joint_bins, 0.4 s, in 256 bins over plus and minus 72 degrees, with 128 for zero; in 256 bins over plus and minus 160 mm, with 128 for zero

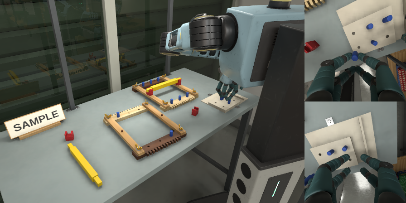R joints 51 51 -77 118 -120 85 -33, 373 -170 89, 0 1 -100, 15 -99 -1, 24, tips 19 -20 131, 19 20 131, -19 20 131, -19 -20 131. L joints 70 9 -103 108 -114 81 15, 286 -50 91, 0 0 -100, 3 -100 0, 9, tips 19 12 131, 19 -14 131, -19 -5 131, -19 7 131. Torso joints 801. Base. Camera -562 597 641, 83 -25 -50, -29 -96 1

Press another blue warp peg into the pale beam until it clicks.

127 121 126 123 125 128 130 54 128 128 128 128 128 128 128 128 128 128 128 128 125 146 135 147 126 136 180 0 128 128 128 128 128 128 128 128 128 128 128 128 128 128 128 128
